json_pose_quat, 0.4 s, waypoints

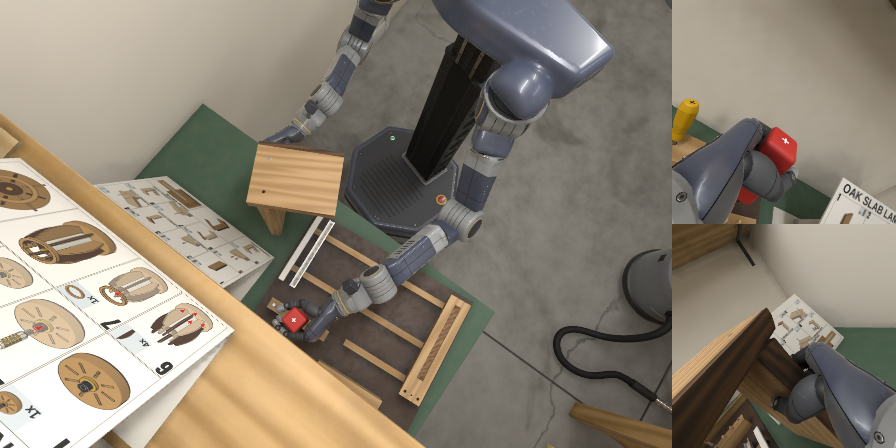R 548 -22 1068, 62 72 -32, 77 -64 3, 22, tips 15 25 125, 21 62 125, 4 62 125, -13 61 122, -28 59 109. L 723 280 1103, 68 -70 -24, -72 -69 -1, 9, tips 19 -29 122, 20 -59 123, 5 -47 122, -13 -53 121, -28 -70 109. Base. Camera 632 376 2103, -14 -20 -97, -82 57 0
{"right": {"position": [0.548, -0.022, 1.068], "rotation": [0.234, -0.732, -0.352, -0.534], "gripper": 0.022, "thumb": [0.015, 0.025, 0.125], "index": [0.021, 0.062, 0.125], "middle": [0.004, 0.062, 0.125], "ring": [-0.013, 0.061, 0.122], "little": [-0.028, 0.059, 0.109]}, "left": {"position": [0.723, 0.280, 1.103], "rotation": [0.236, 0.722, -0.312, 0.570], "gripper": 0.009, "thumb": [0.019, -0.029, 0.122], "index": [0.020, -0.059, 0.123], "middle": [0.005, -0.047, 0.122], "ring": [-0.013, -0.053, 0.121], "little": [-0.028, -0.070, 0.109]}, "base": [0.000, 0.000, 0.000]}

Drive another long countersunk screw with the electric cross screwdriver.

{"right": {"position": [0.548, -0.022, 1.069], "rotation": [0.239, -0.733, -0.348, -0.533], "gripper": 0.007, "thumb": [0.023, 0.065, 0.108], "index": [0.020, 0.043, 0.118], "middle": [0.004, 0.054, 0.122], "ring": [-0.012, 0.057, 0.121], "little": [-0.028, 0.056, 0.108]}, "left": {"position": [0.722, 0.280, 1.098], "rotation": [0.236, 0.724, -0.312, 0.567], "gripper": 0.000, "thumb": [0.022, -0.053, 0.114], "index": [0.020, -0.048, 0.120], "middle": [0.005, -0.046, 0.121], "ring": [-0.012, -0.052, 0.121], "little": [-0.027, -0.069, 0.109]}}
